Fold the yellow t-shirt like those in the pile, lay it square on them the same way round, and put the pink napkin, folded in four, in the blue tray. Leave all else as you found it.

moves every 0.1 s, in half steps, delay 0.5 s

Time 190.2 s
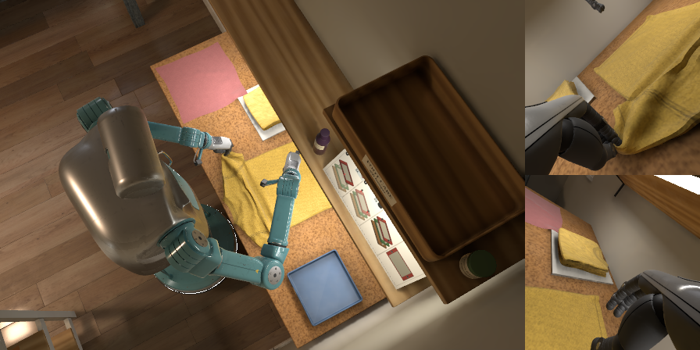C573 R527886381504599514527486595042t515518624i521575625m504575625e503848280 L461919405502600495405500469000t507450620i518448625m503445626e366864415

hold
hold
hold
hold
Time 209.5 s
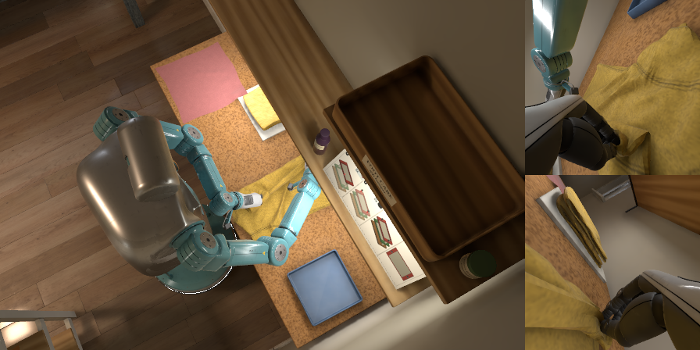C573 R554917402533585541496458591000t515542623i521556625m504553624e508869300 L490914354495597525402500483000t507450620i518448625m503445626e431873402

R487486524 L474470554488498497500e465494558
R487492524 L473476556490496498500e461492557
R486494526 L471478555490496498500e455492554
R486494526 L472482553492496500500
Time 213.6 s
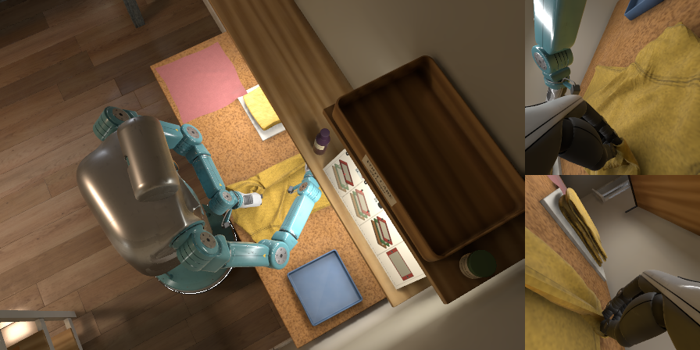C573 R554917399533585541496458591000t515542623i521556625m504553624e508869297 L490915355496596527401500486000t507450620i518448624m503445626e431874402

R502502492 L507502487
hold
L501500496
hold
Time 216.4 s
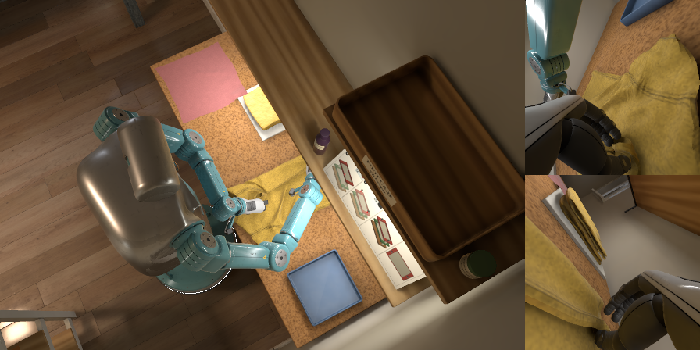C573 R555917397533585541496458591025t515526624i521566625m504566625e508869295 L492916349496596527401500486025t515474624i521433625m504433625e433873396

R500464473494508507500 L507468508488504497500t500503500i500498500m500498500
R493462456493512511500i500502500m500502500 L505464524488504497500t500501500e505488542
R486460435493516513500t500499500 L504462538488504499500t500502500i500498500m500498500e513474562
R483456420493518515500i500502500m500502500 L505458544486504499500e516460575
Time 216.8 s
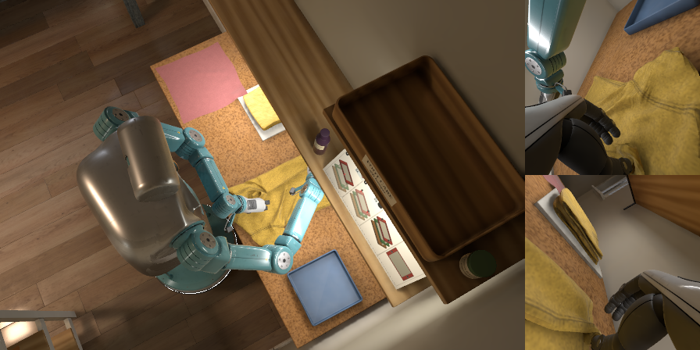C573 R556912395532587538498461592033t515521624i521569625m504569625e511866292 L494912348497598521401500488032t515476624i521430625m504430625e434872398

R482458414493520515500t500498500m500502500 L506458548486504499500e513452581
R480460416493520515500 L505460550487504501500t500501500i500499500m500499500e506456575
R481468428493516513500t500498500i500502500m500502500 L505468544489502502500e496472556
R486474442493512511500 L505474534490502500500
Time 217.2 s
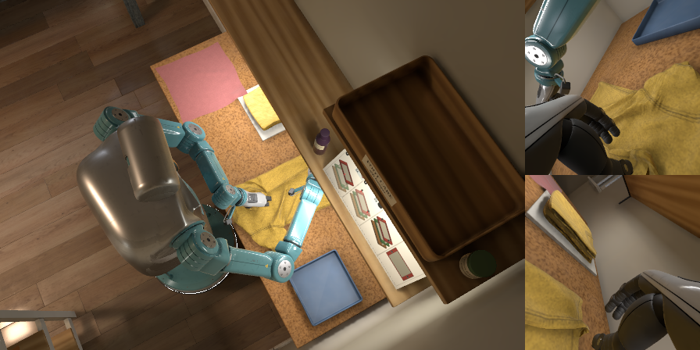C573 R555905388529590532506465593034t515522625i521571625m504571625e511865286 L495905350499599513400500491036t515479624i521428625m504428625e434871403

R491484465496508507500 L502484519
R497494487
L502500502
hold
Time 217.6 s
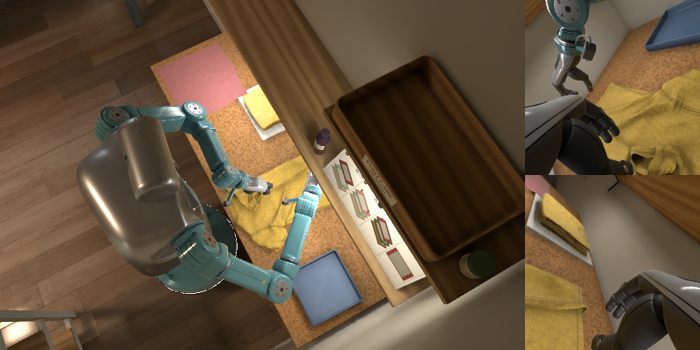C573 R551896370524594523523471593037t515521624i521573625m504573625e509862271 L496896360500600503400500494038t515480624i521426625m504426625e436862419

hold
hold
L491514504498494500500t500497500i500504500m500504500
L483530511496488499500t501494499i499503499m500502499
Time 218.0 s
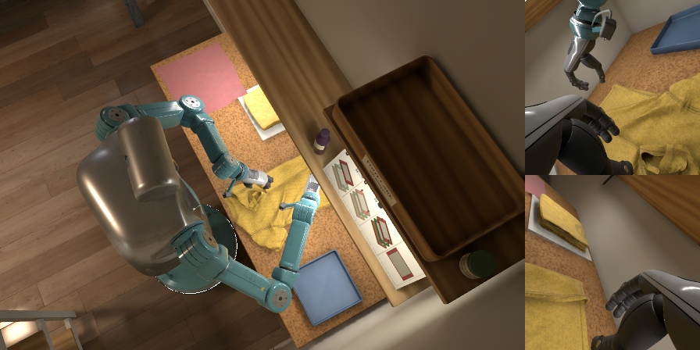C573 R549893363521596520529474592039t515520624i521574625m504574625e509859264 L496893363500600500400500495039t515480624i522426625m504426625e435860424

L475544519496484499500t500498500i500502500m500502500
L472552523494482499500t500496500i500504500m500505500
L471554518494482501500
L477552513496486501500t500497500i500504500m500505500
L489546502498492500500t500496500i500504500m500505500
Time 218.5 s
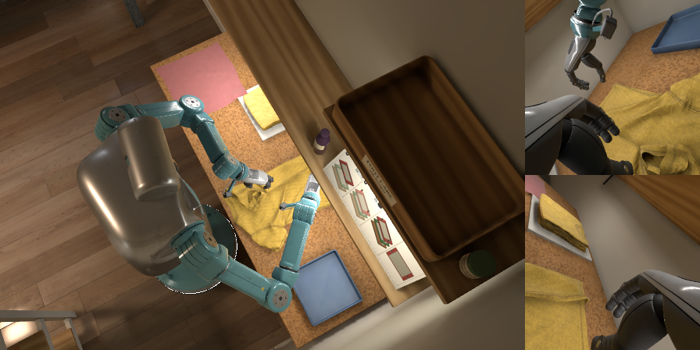C573 R550893363521596520529474592039t515520624i521574625m504574625e509859264 L496894364500600499400500494038t515480624i521427625m504426625e434861424

L500540492i500504500e494510490
L505532485t500496500i500504500
L508526483t500495499i500503499m500502499
L511516478t501489497i499507498m500504498
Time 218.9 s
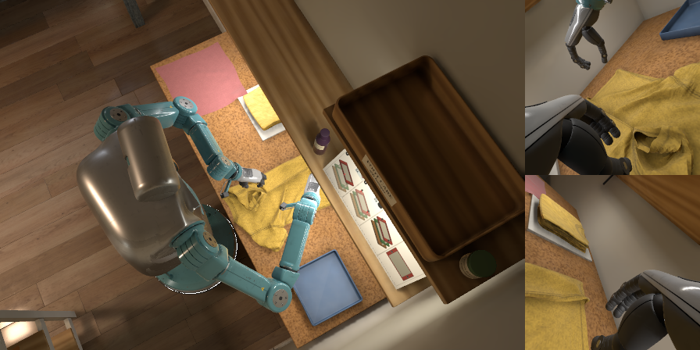C573 R550893363521596520528474592039t515520624i521574625m504574625e509859264 L490904368501600495402500481028t515475624i521431625m504432625e426868426

L512506474t500500499i499500500m500501500
L513502470t500498500i500501500m500501500
L515502470t500497499i500502499m500501500
L515502469t501493499i500505499m500502499
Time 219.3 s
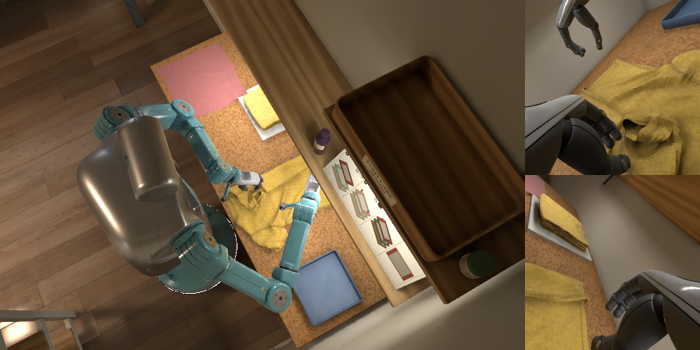C573 R550893363521596520528474592039t515520624i521574625m504574625e509859264 L489913367501600495403500478020t515471624i521436625m504436625e423871425

L516500467t500504501i500497501m500498500
L516500467m500497501
L516502467t499507502e521494472
L518502467500502500500m500499501
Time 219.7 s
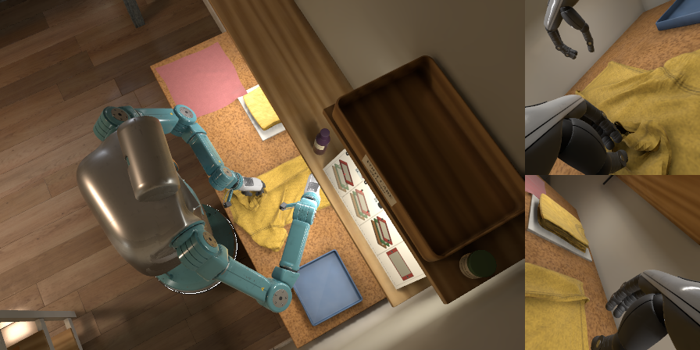C573 R550893363521596520528474592039t515520624i521574625m504574625e509859264 L492915361501600495403500478013t515467623i520439624m504438625e425872419

L520500466
L518500463500504500500
L518500465500506500500
L515500470500506500500
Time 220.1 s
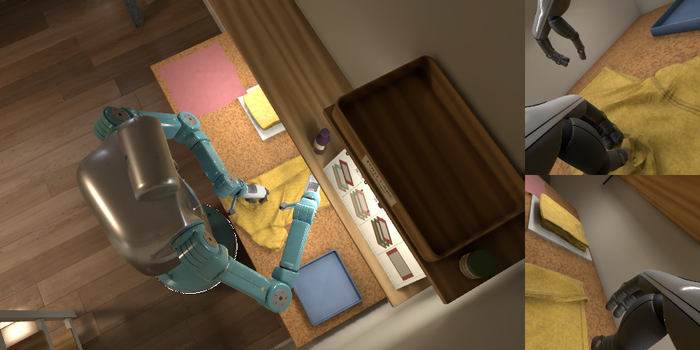C573 R550893363521596520528474592039t515520624i521574625m504574625e509859264 L495916355501600495403500478013t516466623i521438625m504438624e429872413

L513498478500506500500t500502500i500499500m500498500
L508488492500506500500
L505474507498508500500t500503500i500497500m500497500
L504460517498510500500
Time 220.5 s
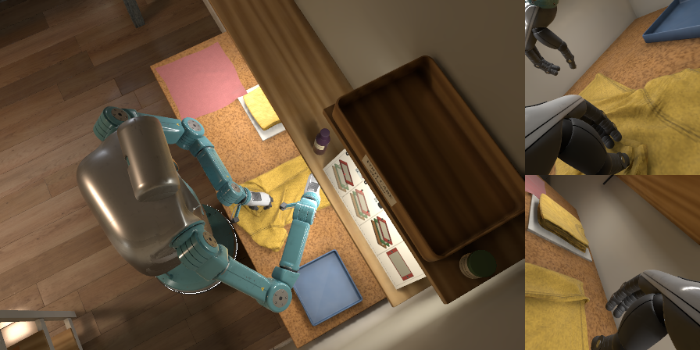C573 R550893363521596520528474592039t515520624i521574625m504574625e509859264 L499916347501600495402500479018t515470624i521437625m504437625e433871406

L505452522500510500500t500503500i500497500m500498500e511480533
L505448524500510500500i500498500m500498500e515474534
L505450524500508500500t500503500i500498500m500498500e518468537
L503458521500508500500t500503500i500497500m500497500e521462535
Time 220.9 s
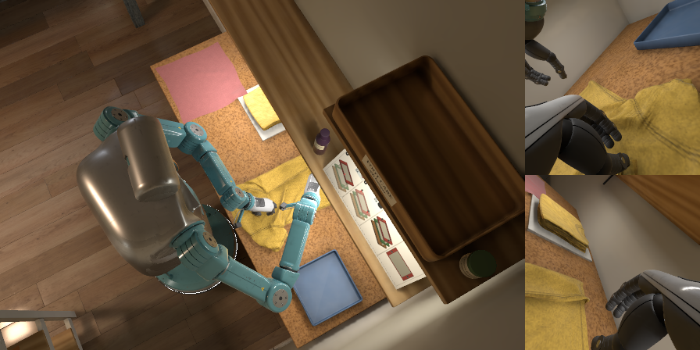C573 R550893363521596520528474592039t515520624i521574625m504574625e509859264 L502915343500600495401499484020t515471624i521436625m504435625e436869402

L503466515e520460531
L502482509e513474517
L500494502500502500500
hold
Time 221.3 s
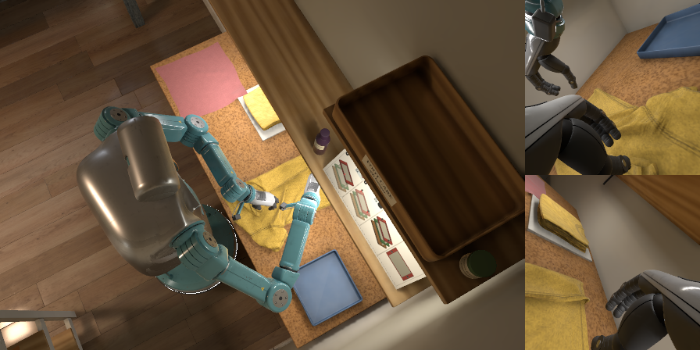C573 R550894363521596520528474592039t515520624i521574625m504574625e509859264 L503906347500600494400500491026t515474624i521433625m504433625e438866409

hold
R505504497498498500500 L502502492500504498500
R509506496498494500500 L504504482499510496500t500501500i500499500m500499500
R514510493496492501500 L506506475497514495500
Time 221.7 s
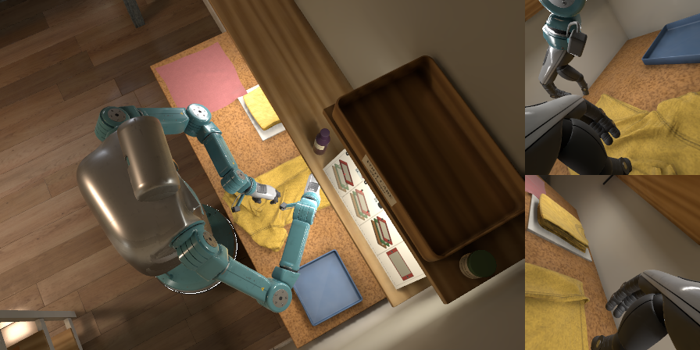C573 R550893363521596520528474592039t515520624i521574625m504574625e509859264 L503899350500600494400500494031t515476624i521430625m504430625e441859415

R514510491494490501500 L507506469497518493500t500502500i500499500m500499500
R519512490492488498500 L508506463495524493500m500499500
R521514488490486498500 L509508459496526491500i500499500m500499500
R521516486490486500500 L510510455494526490500
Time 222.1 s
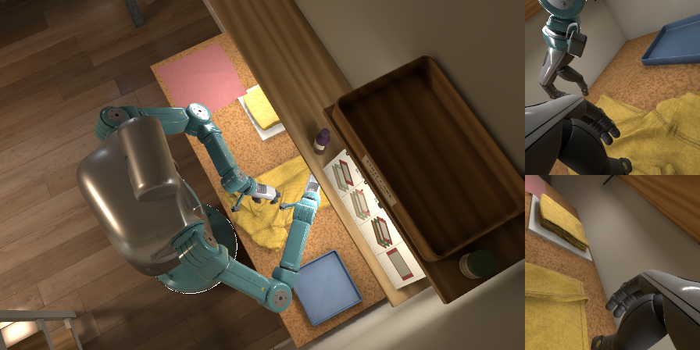C573 R550894363521596520528475593039t515520624i521574625m504574625e509859264 L503899350501600495400500496031t515476624i521430625m504430625e441858415

R523516487490486500500 L510510453494528489500t501501500i500499500m500499500
R523520487490484500500 L511510451494530489500
R523520487490484500500 L511512451496530489500i500499500m500499500
R523520487490486500500 L511512451496528491500t500501500
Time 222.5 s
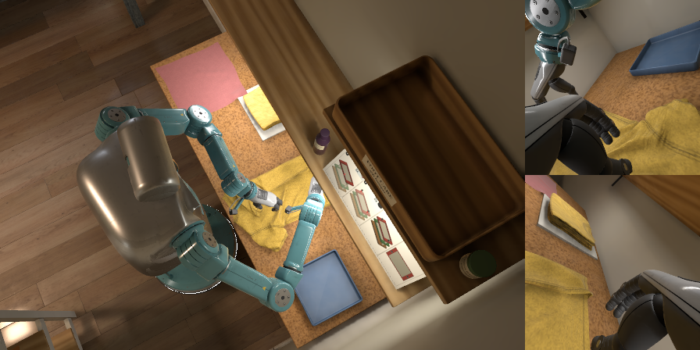C573 R553896361520596517521479595039t515520624i521574625m504574625e511857264 L505900343504600492401505510034t515478624i521429625m504429625e442859413

R521520486490486500500 L512512454494526490500t500501500i500499500m500499500e500510473
R521522488492488500500 L513512458494524490500e500510473
R519524490492490500500 L511514461495520493500t500501500i500499500m500499500e504504474
R518522492494492501500 L510516463497516493500t500501500e503506470
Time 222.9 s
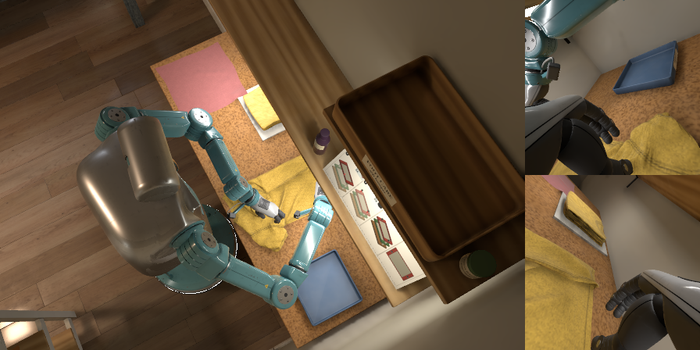C573 R558900358519597512510486598039t515520624i521574625m504574625e513855266 L507902333510599487405513529035t515478624i521428625m504428626e442859410

R516522493494492501500 L511514470497512495500e497512469
R509514498 L508508483498508498500e497510479
R502504498
L500500500
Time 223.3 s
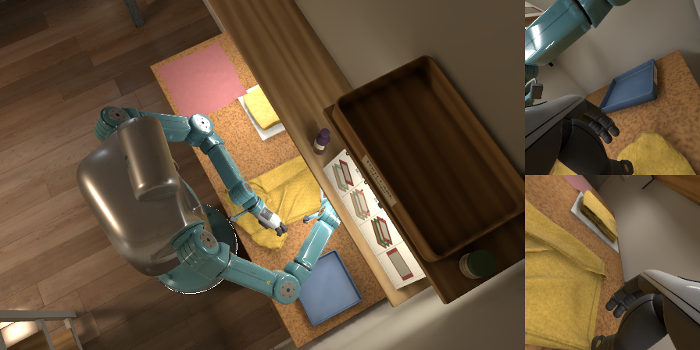C573 R562904355518598507500493600039t515520624i521574625m504574625e515854270 L510904323514597482414521547037t515479624i521427625m504427626e443860405

hold
hold
L500500500e507490504
Le515478507
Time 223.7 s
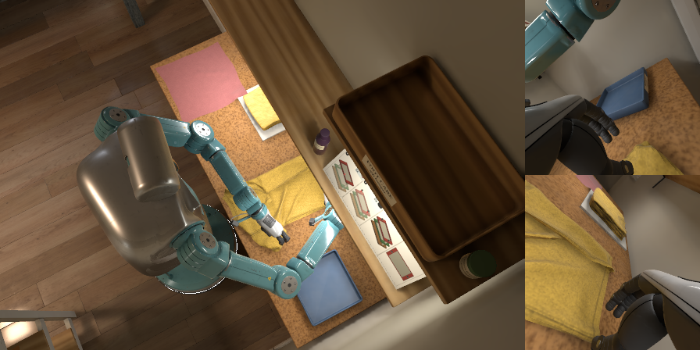C573 R565908354517598504495497600039t515520624i521574625m504574625e516855274 L512907317515597479419524554039t515480624i521426625m504426626e443862399

R500502500 L500502498e517474508
R502508500 L501510496e510486500
R502518498500500502500 L501518494
R504526499 L504526491
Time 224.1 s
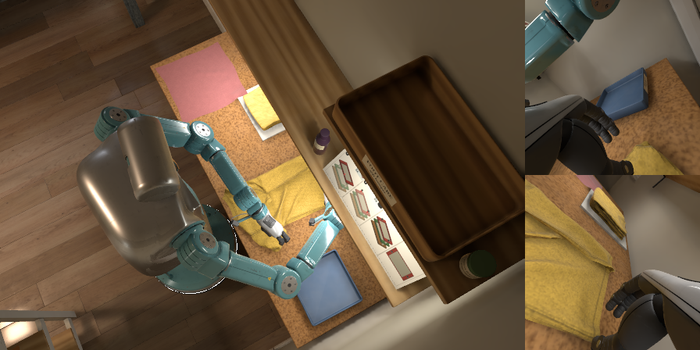C573 R565908354517598504495497600039t515520624i521574625m504574625e516855273 L512907317515597479420524554039t515480624i521426625m504426626e443862399

R504532499500500502500 L505532487
R507534497500500502500 L503534486
R507534497500500502500 L503534486
R504528499502500502500 L505528489e499502477
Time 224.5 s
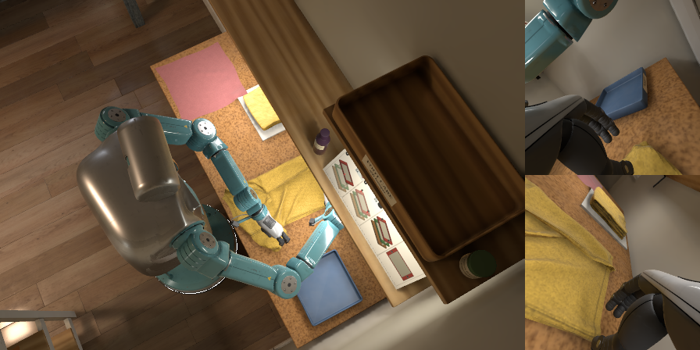C573 R566910354517598504495497600039t515520624i521574625m504574625e516855274 L513908316515597479420524554039t515480624i521426625m504426626e446858400

R504522499 L502522490e503496484
R502512498500500502500 L501512496
hold
hold
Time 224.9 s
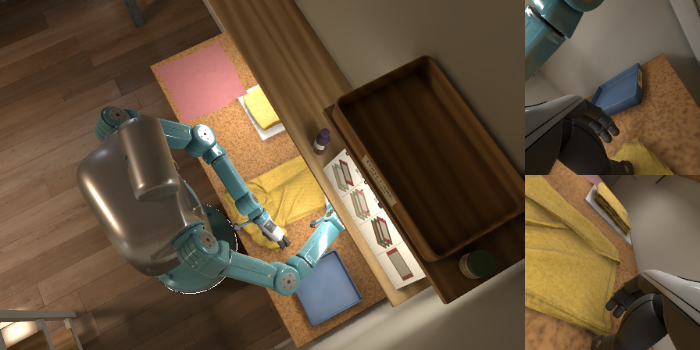C573 R567916353515599504495497600039t515520624i521574625m504574625e515857276 L513915314515597479420524554039t515480624i521426625m504426626e445860396

hold
hold
Rt500502500 Lt501499500m500501499
Rt501507499i500497500m500498500 L502508500t502494499i500504499m500503499
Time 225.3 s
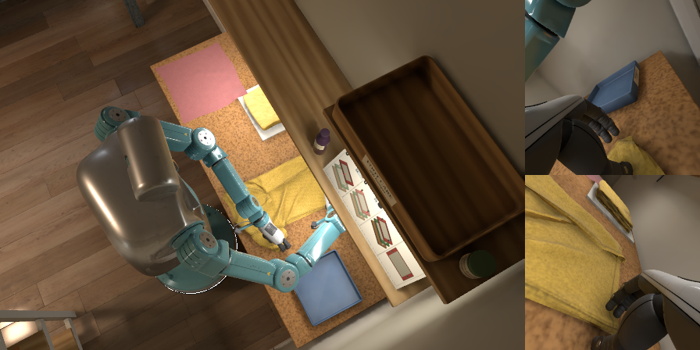C573 R567920353514599504495497600040t515520624i521574625m504574625e515859279 L514918312515597479420524555039t514480624i521426625m504426626e445860392

Rt501513498i500492499m500496499 Lt501498500i500502500m500502500
Rt501519496i500488498m501494499 Lt501496500i500502500m500501500
R502502500t501514497m500494499 Lt501489498i500506499m500503499
Rt499491502i500504501m500501501 Lt501500500i500500501m500501500
Rt499486503i500508502 Lt501497500i500501500m500501500
Ri500510502m500503501 Lt500503502i500497501m500499501
Ri500507501 L500504500
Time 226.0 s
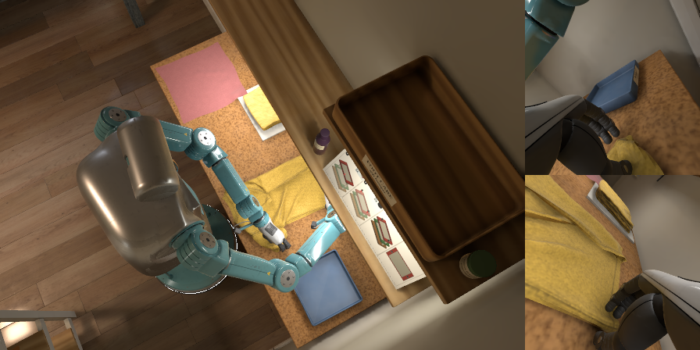C573 R567920353514599504495497600028t516528623i521570625m504572625e515859279 L514919312514597479420524555035t514479624i521429625m504428625e445860392

Rt500496500i500505501 Lt501503501
Rt500503500i500499500 Lt501500500i500501500
Rt500508499i500495499m500498499 L500508502t501496499i500504499m500502499
Rt501514497i500491498m500496499 Lt501499500i500502500m500502500
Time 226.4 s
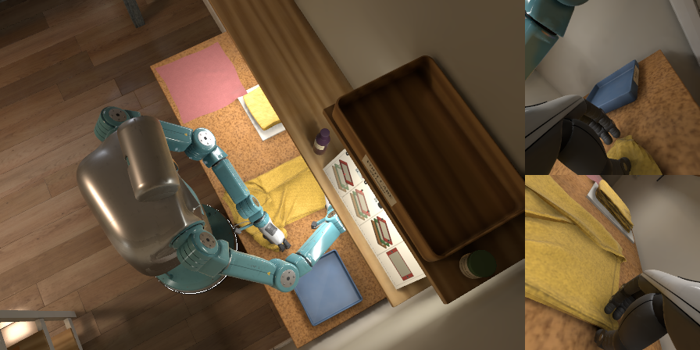C573 R567920353514599504495497600029t515526624i521569625m504571625e515859279 L514919312515597479420524555031t515476623i521430625m504430625e445860392

Rt501517496i500489498m500495499 Lt501497500i500503500
Rt500498501i500501501m500501501 Lt501492499i500505499m500502500
Rt499490502i500504501m500501501 Lt502487497i500508498m500504499
Rt499491503i500503501 Lt502479494i500512496m500507497
Rt500502500i500497500m500498500 Lt502481494i499511497m500507498
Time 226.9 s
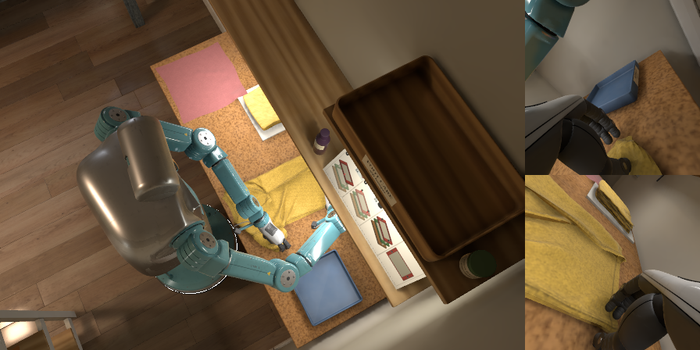C573 R567920353514599504495497600031t515526624i521572626m504571625e515859279 L514919312515597479420524555030t514475624i521430625m504429625e445860392

Rt501511498i500493499m500496499 L500502500t501489497e504494501
R500502500t501513496i500492498m500495498 Lt500498500i500502500
Rt500496500i500502500m500498500 Lt500501501i500501501m500501501
Rt499491502i500505501m500500501 Lt500504502i500499501m500500501
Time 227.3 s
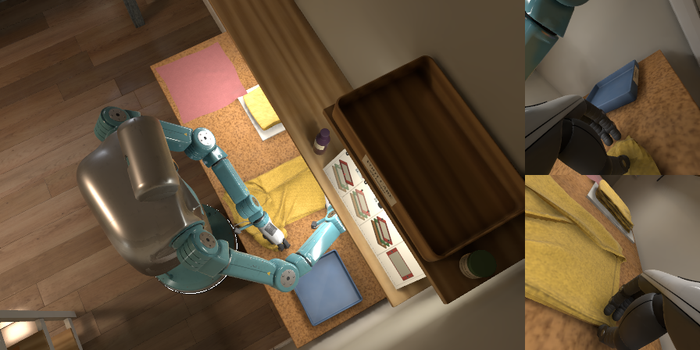C573 R567920353514599504495497600021t515532623i521566625m504569625e515859279 L514919312515597479420524555021t515470623i521436624m504432625e445860392

Rt499491502i500505501 Li500500501
Rt500504500i500498500
Rt501514496i500492498m500497498 Lt500504502i500499501m500500501
Rt502519494i500488497m500495498 Li500498501
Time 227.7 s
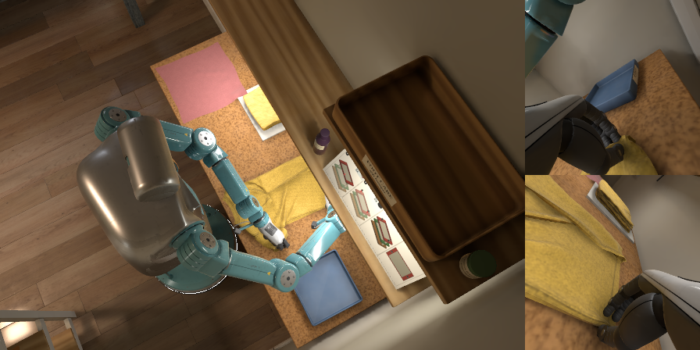C573 R567920353514599504495497600011t516537622i521561624m504566624e515859279 L514920312515597479420524554001t516457620i520443623m504439623e446859392

Rt502514495m500495498 L500502500t499504502
Rt501505499i500496499
Rt501511496i499492497m500496499 Lt500499500i500502500m500502500
Ri499491497m500496499 Lt500498499i500503499
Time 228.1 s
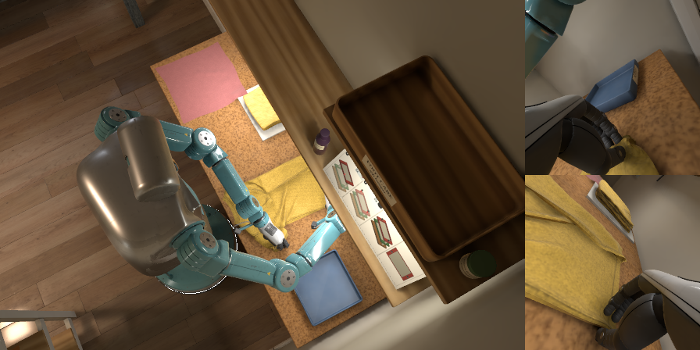C573 R567920353514599504495497600019t515531624i521564625m504566625e515859279 L514920312515597479420524554005t516460622i521442624m504439624e446859392

Rt502515493i499488495m500494498 Lt501492498i500507498m500504499
Rt502516493i499487495 L500504500t501485495i500511496m500506498
Ri500486495m501495499 Lt502480491i500513494m500508496
Rt502517493i500486495 L500502500t502479490i499515494m501507497
R500502500t503517492i500485494m501495499 Lm501506498
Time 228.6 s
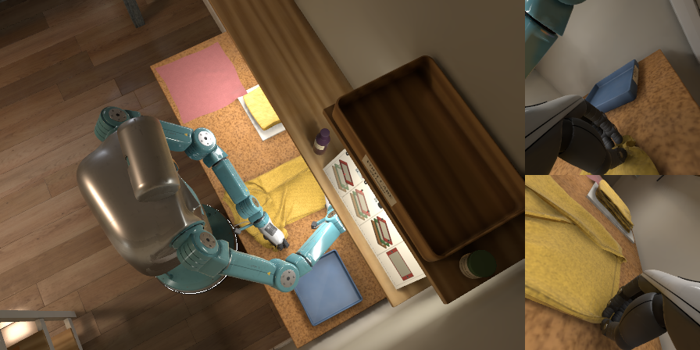C573 R567920353514599504495497600000t516544621i521557623m504561623e515859279 L514920312515597479420524554007t515462623i521441625m504439625e446859392

Rt502517492i498485494m500495498
Rt502517492i498484494m500495498 Lt503479490i499516493
Rm500495498 Li499517493m500505498
Rt503518491
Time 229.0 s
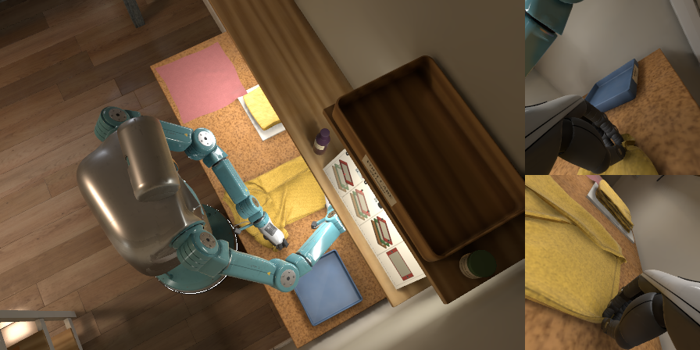C573 R567920353514599504495497600000t516545621i520557624m504557623e515859279 L514920312515597479420524554000t516458622i521444624m504444623e446860392

Rt503519491i499484493m500495498 Lm500506498
Lt504478490
Rm500495498
hold
R502502500 Li501518492
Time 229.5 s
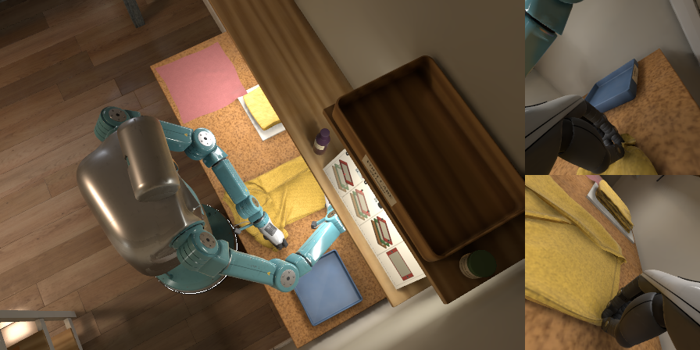C573 R567920353514599504495497600000t516545621i521556625m504556623e515859279 L514920312515597479420524554000t515458622i519444625m505446623e446860392

R506500501500500498500 L502500500
R510500502499500496500 L502498498498500498500
R513498505499500494500 L503496497
R515496507500500492500i499483493 L503496495498500498500
R517496506502500492500 L503494495497500495500
R517496506502500492500 L503494495e502496500
R517496506502502492500t502520491m500495498 L503494497498500498500
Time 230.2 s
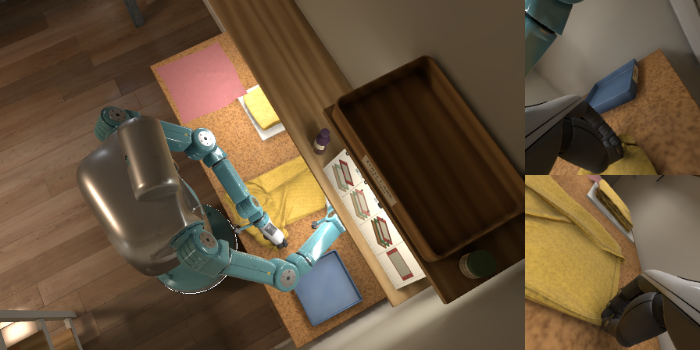C573 R568920353515599504495497600000t516545621i521556625m504555623e515859279 L514920312515597479420524554000t513458622i516444625m504446624e446859392

R515496505499502494500 L503494497498500498500
R513496505499500496500 L503496497
Rm501494498
R504500501500500498500t502520490i495483492
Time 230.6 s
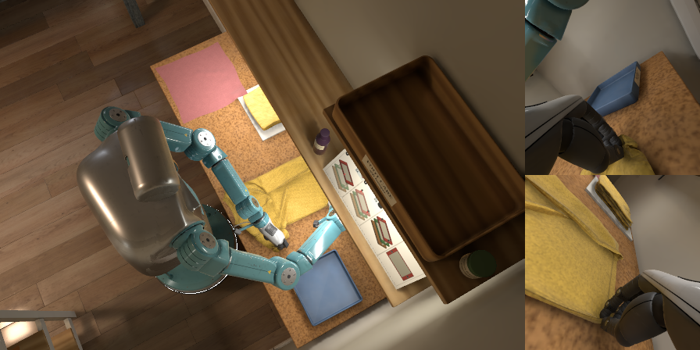C573 R571919355520598504495497600000t517546621i524555625m504555623e516859280 L514919312518596477420527554000t513458622i517444625m504446624e445860392

hold
Rt502520490i497482492
hold
hold
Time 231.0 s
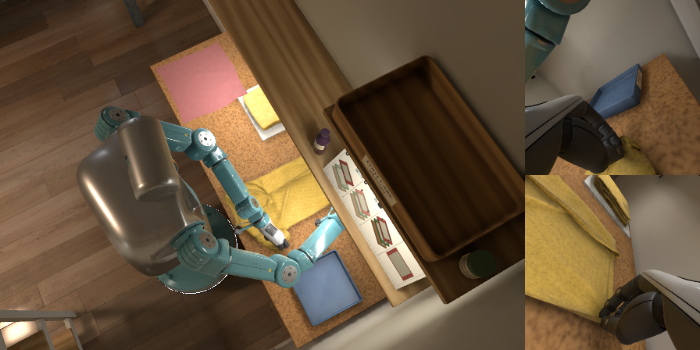C573 R574918356524597504495497600000t517546622i524555625m504554623e516858282 L515918311519595477421529554000t513458622i517444625m504446624e445860392

hold
Rm500494497
R500498500 L500496500498502500500
R500492502 L497486503498504498500
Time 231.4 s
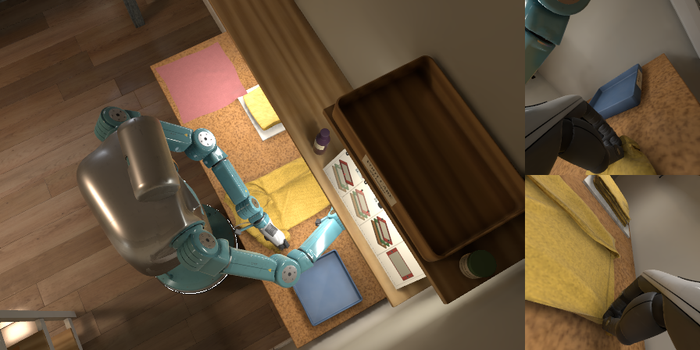C573 R574918356524597504495497600000t515546622i518556625m504554624e516858282 L515918311519595477421529554000t513458622i517444625m504446624e446859392

R497486503498500500500 L496476507498504498500e500500520
R497484505i500481492 L496470509500506498500e495504521
R496482507496500499500 L493466511500506498500e494504525
R496480509 L493464515498508498500e495504532
R493480511496500501500t503521489 L491462521498508498500e492504535
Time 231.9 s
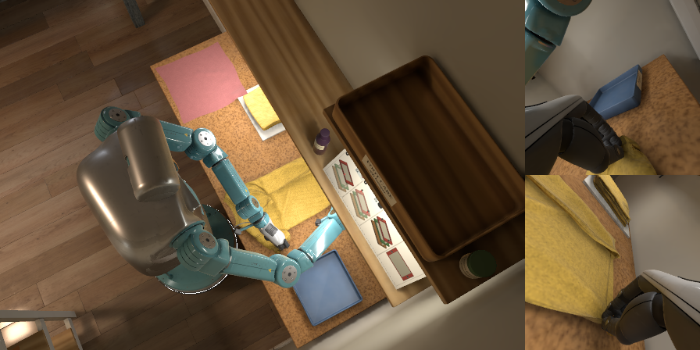C573 R574918356524597504495497600000t515546622i520556625m504554624e516858282 L515917311519595476421529554000t513458622i517444625m504446624e446859392

R493480515496500501500 L489462524498508498500e490504537
R492480517496500499500 L486462528498510498500e489504541
R489482520496500499500 L482464533499510496500e488500544
R489484522496500499500 L482468537499510496500e491492551
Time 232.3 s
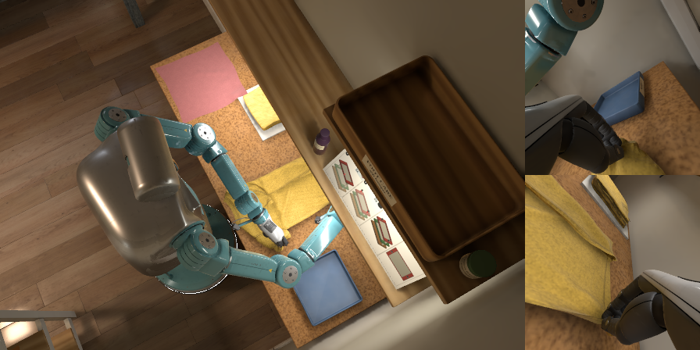C573 R574915357525597502495499600000t515546622i519555625m504553624e517857282 L514911313520595475424531557000t513458622i517444625m504446624e445860397

R486484526496500501500 L479472540498510498500
R486488526496500501500 L477478546498510498500
R486490528496500499500 L477482548498512498500
R483496529496500499500 L475490550498512498500
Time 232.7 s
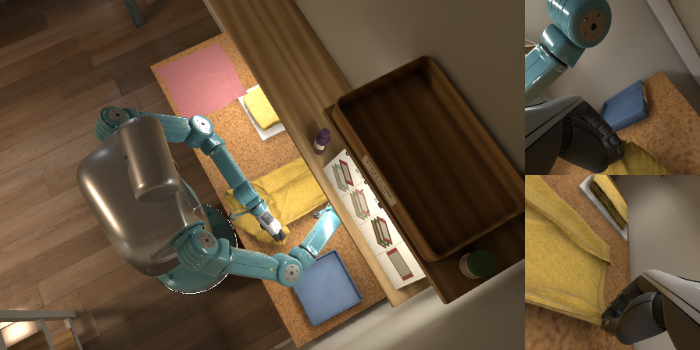C573 R572910360525597499495502600000t515546622i519555625m504553624e518855283 L511902318520594473429533562000t513458622i517444625m504446624e443861404

R485500531496500501500 L474496552498512498500
R485502531494500501500 L474502554497510495500
R485504531 L474508552497510495500
R483508529496500499500 L473514549498512498500
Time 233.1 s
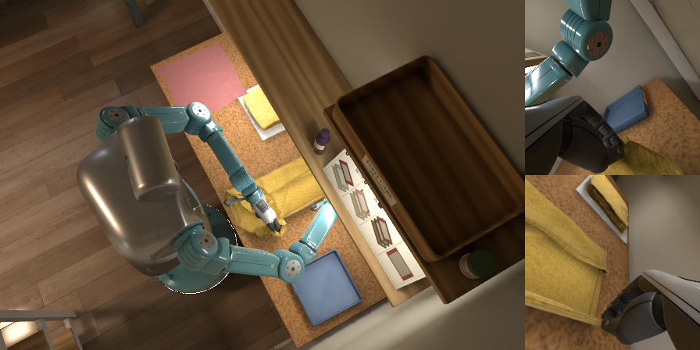C573 R570907365525597497495505600000t515546622i519555625m504553624e519854286 L507897327520593470434535566000t513458622i517444625m504446624e441858416

R486510528496500499500 L475518548500512498500
R488514526494500499500 L478522544498512498500
R489514524 L479526538498512498500e508442528
R487516522496500499500 L482528535498510498500e530416515
